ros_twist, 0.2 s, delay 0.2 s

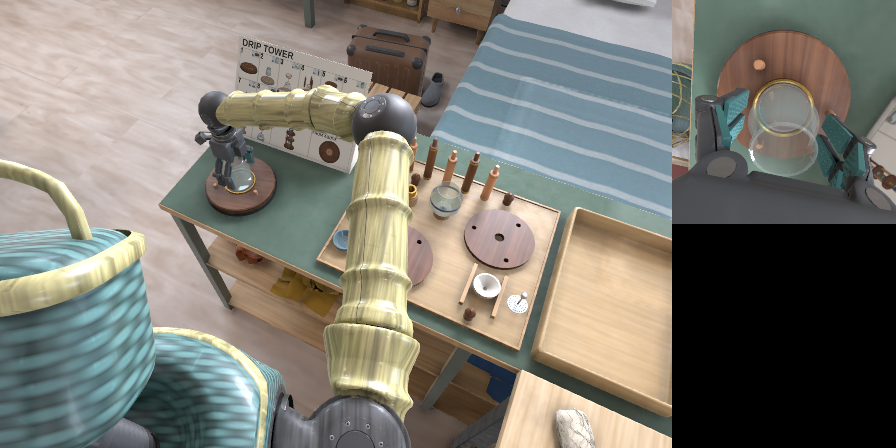R 817 114 77, 0 0 -100, 92 -39 0, 92. Camera 0 -215 1065, 54 3 -84, 3 -100 -2

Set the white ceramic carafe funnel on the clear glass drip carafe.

twist: {linear: {x: -0.005, y: 0.000, z: 0.094}, angular: {x: 0.00, y: 0.00, z: 0.00}}
gripper: {position: 0.092}
